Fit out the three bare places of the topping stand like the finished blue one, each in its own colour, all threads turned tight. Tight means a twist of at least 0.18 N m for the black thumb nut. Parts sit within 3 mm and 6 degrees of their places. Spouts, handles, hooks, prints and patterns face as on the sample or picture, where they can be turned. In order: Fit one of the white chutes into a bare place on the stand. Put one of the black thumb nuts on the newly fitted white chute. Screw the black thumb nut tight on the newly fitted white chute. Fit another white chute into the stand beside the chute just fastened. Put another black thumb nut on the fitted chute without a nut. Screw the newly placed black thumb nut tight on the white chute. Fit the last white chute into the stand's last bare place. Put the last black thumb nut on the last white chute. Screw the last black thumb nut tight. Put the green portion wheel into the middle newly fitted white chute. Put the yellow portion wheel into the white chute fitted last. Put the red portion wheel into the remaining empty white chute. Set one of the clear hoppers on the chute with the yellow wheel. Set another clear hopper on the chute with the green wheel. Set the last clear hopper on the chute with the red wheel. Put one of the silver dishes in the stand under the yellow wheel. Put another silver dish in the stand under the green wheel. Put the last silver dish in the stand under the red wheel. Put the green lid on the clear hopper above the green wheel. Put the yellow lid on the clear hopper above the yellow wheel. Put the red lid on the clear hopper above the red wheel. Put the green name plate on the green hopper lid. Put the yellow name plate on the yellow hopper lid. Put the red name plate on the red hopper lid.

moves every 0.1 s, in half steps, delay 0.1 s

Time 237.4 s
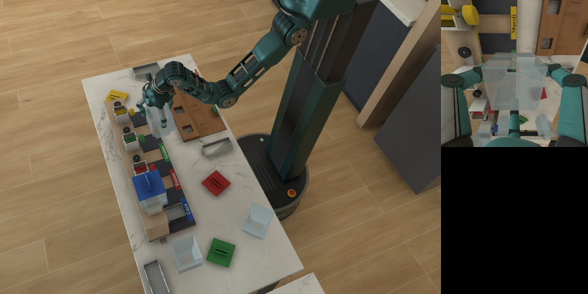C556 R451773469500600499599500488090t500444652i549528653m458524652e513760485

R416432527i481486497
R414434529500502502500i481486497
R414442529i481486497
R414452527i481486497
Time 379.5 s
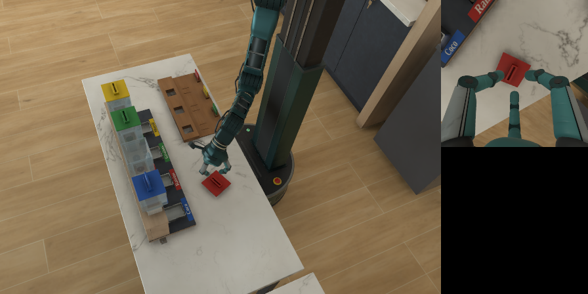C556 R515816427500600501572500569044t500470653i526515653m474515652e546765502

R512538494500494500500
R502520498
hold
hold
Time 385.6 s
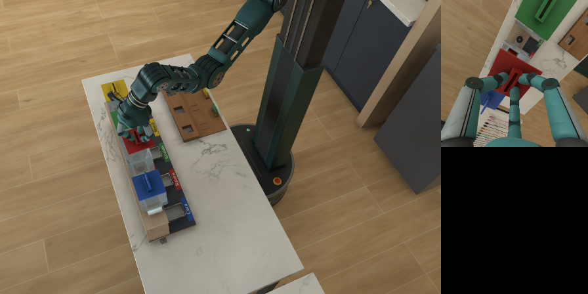C556 R447745418498600500592502540020t500479653i514508652m485509651e502720468

R492542498500504500500i495492497m502493498
R500532500i495492497m502493498
R500522500i495491496m502493498
R500510500i495491496m502493498
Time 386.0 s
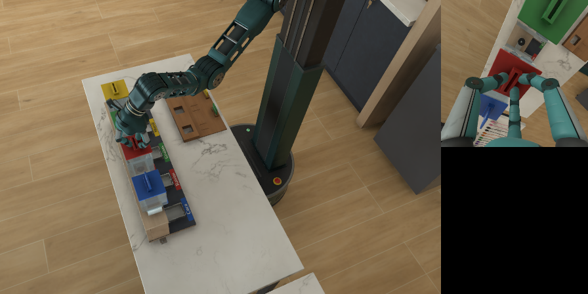C556 R446751417498600500592502539020t500479653i514508652m485509651e503722469

Ri495491496m502493498
Ri495492496m502493498
Ri495492496m502493498
R500502500i495492496m502493498
R500506500498502502500i495492497m502493498
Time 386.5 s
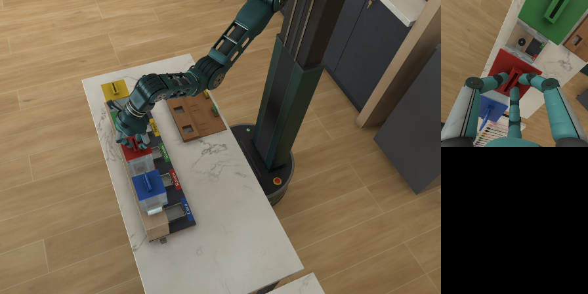C556 R446751417498600500592502539020t500479653i514508652m485509651e503722469

R500510500i495492497m502493498
R502510500500502502500i495492497m502493498
R502506500i495491496m502493498
Ri495491496m502493498
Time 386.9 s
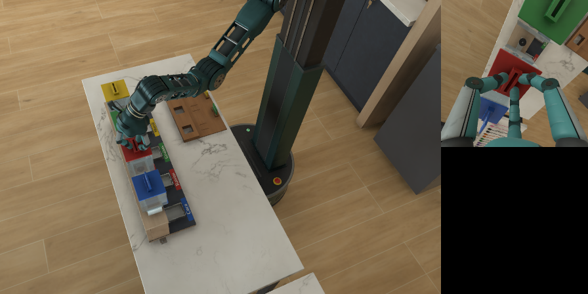C556 R446754417497600499593503538020t500479653i514508652m485509651e504724470

Ri495491496m501493498
R500500500i495492496m501493498
Ri495492496m501493498
Ri495492496m502493498
R498500500i495492496m502493498
R498502500i495492497m502493499
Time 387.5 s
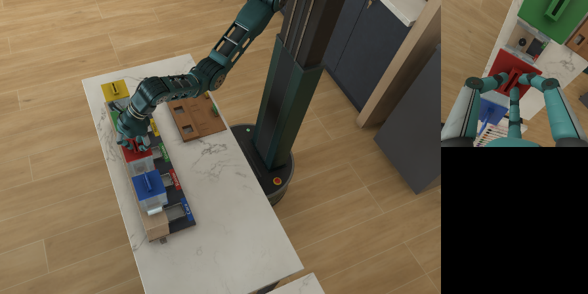C556 R446754417497600499593503538020t500479653i514508652m485509651e504724470

R498506500i495492497m502493498
R500510500i495492497m502493498
R500510500i495492497m502493498
R500510500i495492496m501493498
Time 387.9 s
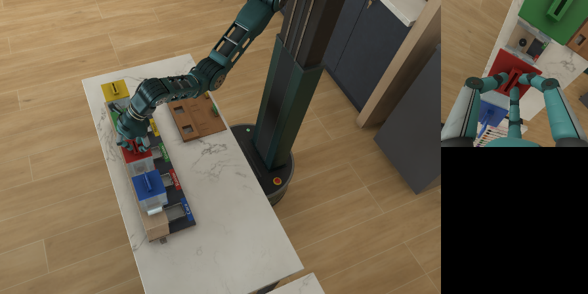C556 R446756417497600499593503538020t500479653i514508652m485509651e504725470

R500508500i495492496m501493498
Ri495492496m501493498
Ri495492497m501493498
Ri495492497m501493498
Rt500509496i496494497m501495498
Rt500503499i499498499m500498500
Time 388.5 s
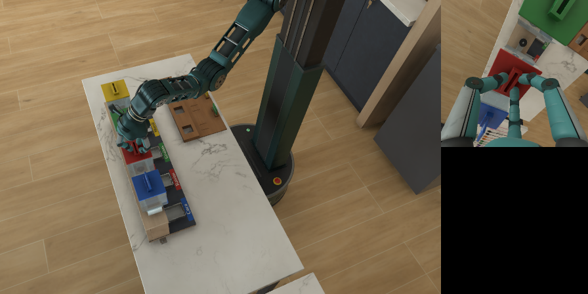C556 R446756417497600499593503538023t500476653i516509652m484509651e504725470

Rt500499500i501500500m499500500
Rt500499500i501501500m499501500
Rt500499500i502501500m498501500
Rt500498500i502501500m497502500
Rt500495500i507504500m494503501
Rt500493499i511506500m492505501
Rt500496499i510506500
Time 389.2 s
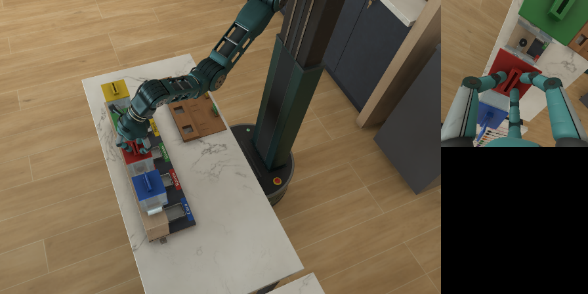C556 R446756417497600499593503538037t500471653i523513652m478513652e504725470

Ri505503501
Rm497502501
hold
R500500500
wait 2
R500490500
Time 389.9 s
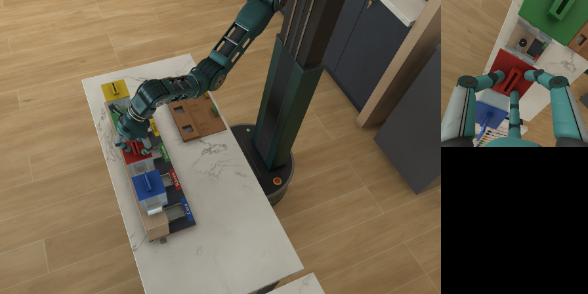C556 R446756417497600499593503538042t500470652i526515653m475515652e504725470

R500480500
R500476500
R500478500
R500486500
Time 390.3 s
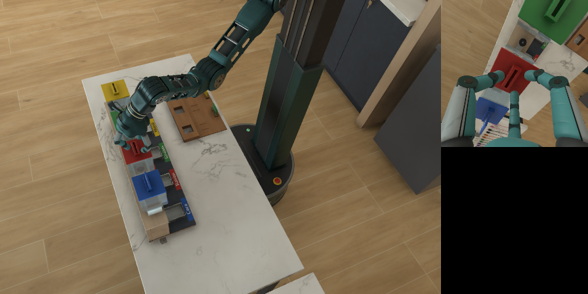C556 R446752417497600499593503538043t500470652i526515653m474515653e503723469

Rm501500500
hold
hold
R502484506500502500500t500505501i495497500m505497500
R506470514500504500500t500510501
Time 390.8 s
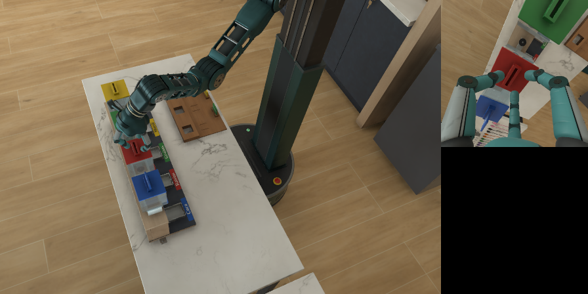C556 R446749418497600499593503537038t500473653i524514653m477514653e503723469

R516474534500506500500t500507500i495497500m505497500
R527492554500508498500t500506500i495497500m505497500
R537516574500510498500t500503499i497498499m503498499
R541534586500512498500t500506498i493496497m507496497
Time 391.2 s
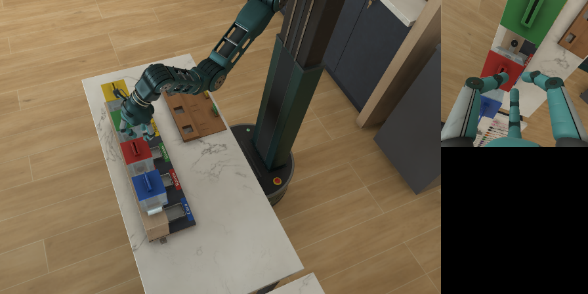C556 R452749430497600499595503531025t500481652i519511652m482511652e505730473

R545548590500514498500t500501499i498499499m502499499
R543554588502514498500t500499501i499499501m501500501
R543560586502514498500t500498501
R541564584502514498500i500500501
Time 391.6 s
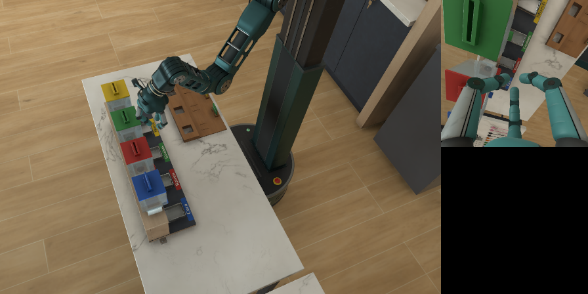C556 R460759447497600499597503522022t500481653i517510653m483510652e513747486

R539568580500514498500
R539572578500512498500
R537574576502512498500
R535574574502514498500
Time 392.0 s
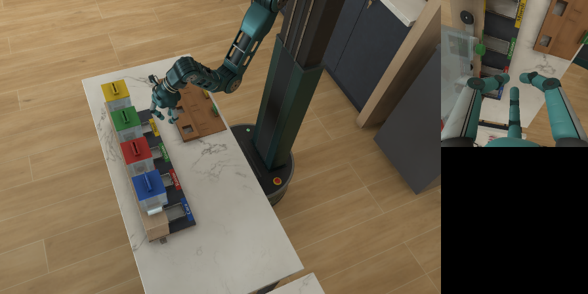C556 R469774464498600499599502513022t500481652i517510653m483510653e525759500

R535576572502514498500
R535576572500514498500
R535576572500512500500
R535576572500512500500
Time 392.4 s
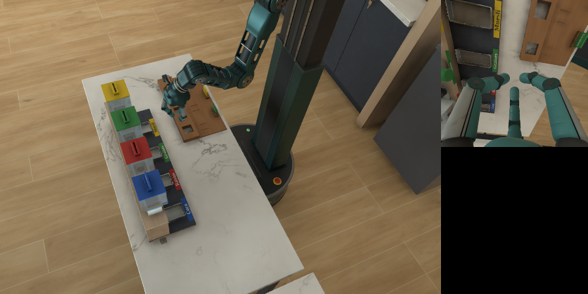C556 R476790479499600499600501503022t500481652i517510653m483510653e539766515

R537576572502514500500
R535574570502514498500
R533574568500512498500
R531568564500512500500
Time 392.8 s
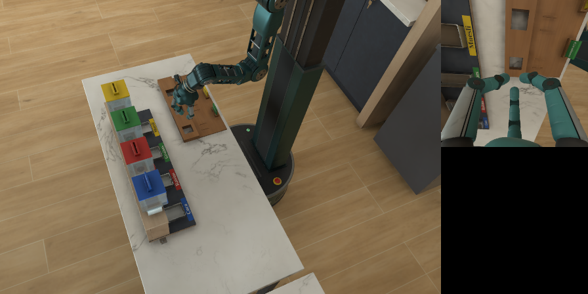C556 R485808496500600499600500492022t500481652i517510653m483510653e555768527

R525554552502510500500
R518538536502506500500
R510518516
R504506504
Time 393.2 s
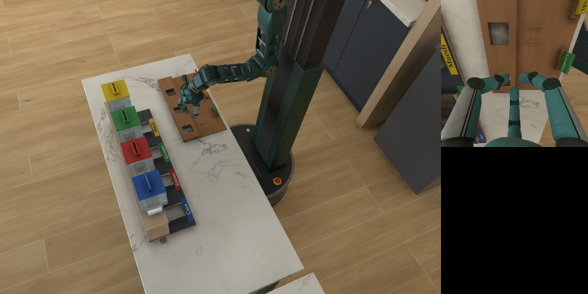C556 R488815503500600500599500488022t500481652i517510653m483510653e563768531

hold
hold
B499500500
B491500500
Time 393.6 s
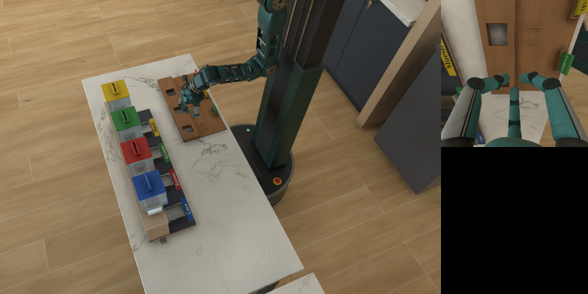C556 R488815502500600500599500488022t500481652i517510653m483510653e563768532

B476500500
B460500500
B450500500
B447500500
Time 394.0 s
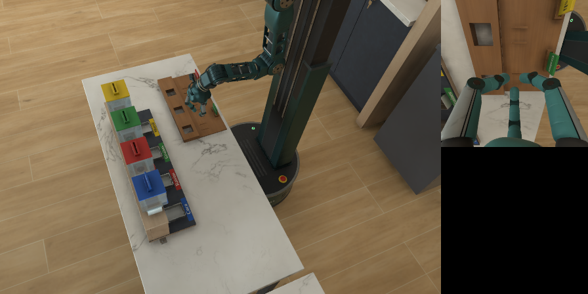C556 R504815509500600500599500488022t500481652i517510653m483510653e576768537

B453500500
B464500500
B481500500
hold
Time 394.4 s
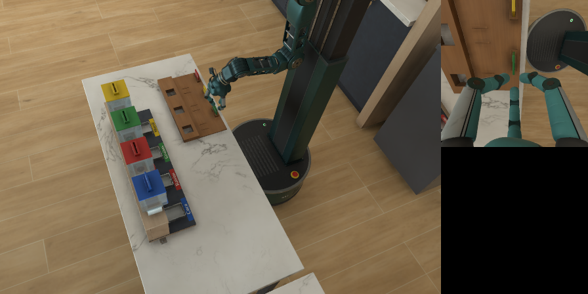C556 R517815515499600500599501488022t500481652i517510653m483510653e591768544

hold
hold
hold
hold
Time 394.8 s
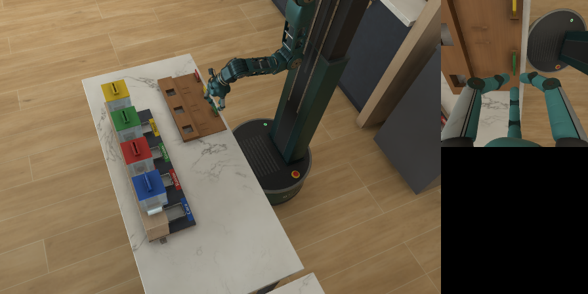C556 R515815514500600500599500488022t500481652i517510653m483510653e590768543

hold
hold
hold
hold
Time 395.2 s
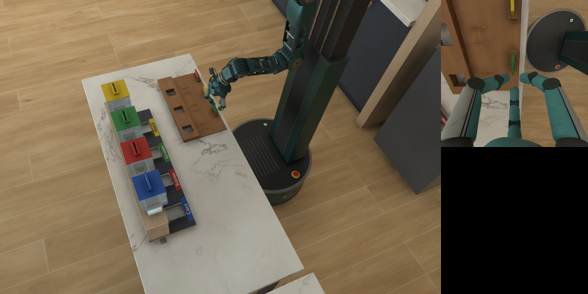C556 R516815514500600500599500488022t500481652i517510653m483510653e591768543

hold
R498516500
R494534500
R494542500
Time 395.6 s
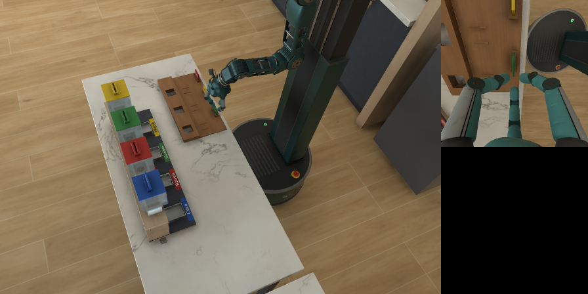C556 R515818514500600500599500488022t500481652i517510653m483510653e590768543

R496540500
R500532500
R500522502
R500512502
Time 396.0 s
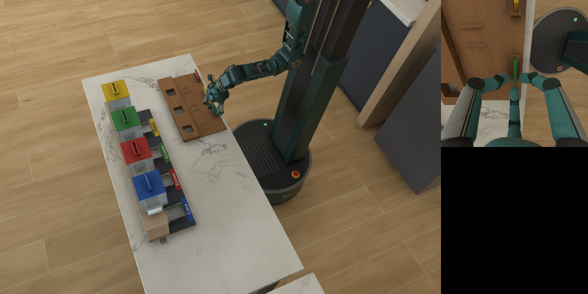C556 R515825514500600500599500488022t500481652i517510653m483510653e590768543

R500504500
hold
hold
Rt500503500i497498500m503498500
Rt500505500i495497500m505497500
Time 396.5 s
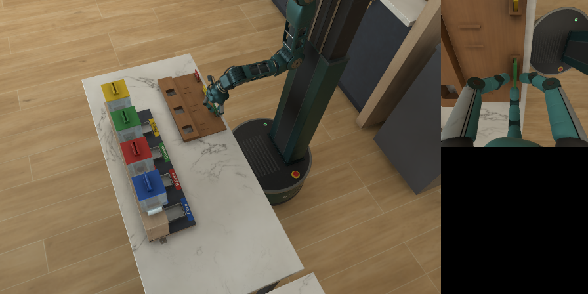C556 R515826514500600500599500488021t500481652i516509653m484509653e590768543

Rt500505500
Rt500505500i495497500m505497500
Rt500505500i495497500m505497500
Rt500505500i495497500m505497500
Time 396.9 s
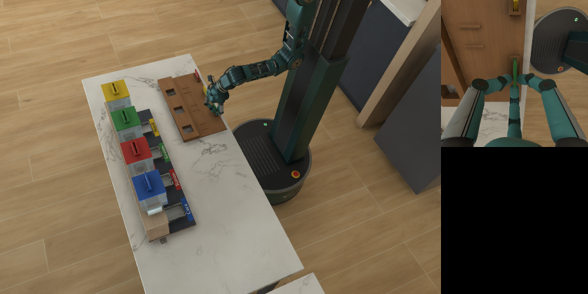C556 R515826514500600500599500488008t500488653i511506653m489506653e590768543

Rt500505500i494497499m506497499
Rt500505498i492496496m507496496
Rt500514491i481489486m519489486
Rt500523484i471483475m529483475
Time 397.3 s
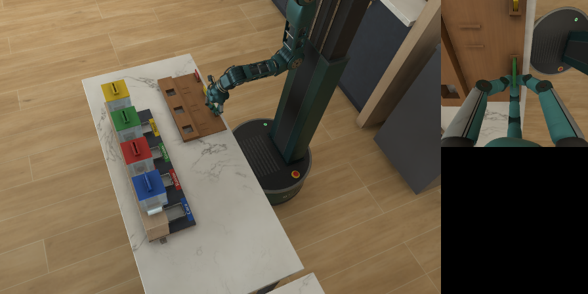C556 R515826514500600500599500488003t500490653i508505653m492505653e590768543

Rt500525483i469482472m531482473
Rt500524484m529483475
Rt500523484
Ri470483474
hold
R500496500
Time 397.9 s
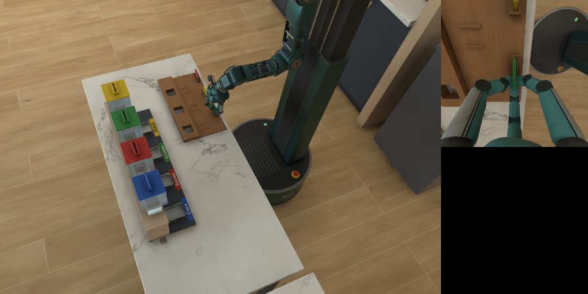C556 R515826514500600500599500488000t500491651i508504652m493504651e590768543

R500480500
R496462498
R484440484
R468426468
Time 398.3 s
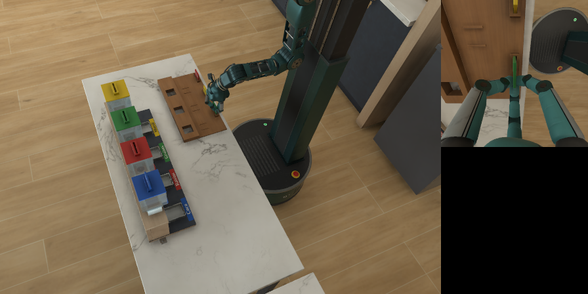C556 R514820514500600500599500488000t500491651i508504652m493504651e589768542

R454422454
R445424445500498500500
R441424441
R441424441
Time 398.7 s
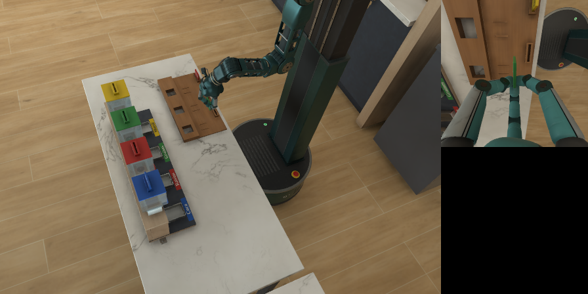C556 R504804504499600500599501489000t500491651i508504652m493504651e573768533

R441426441500498498500
R441426441
R441426439500498500500
R441424439
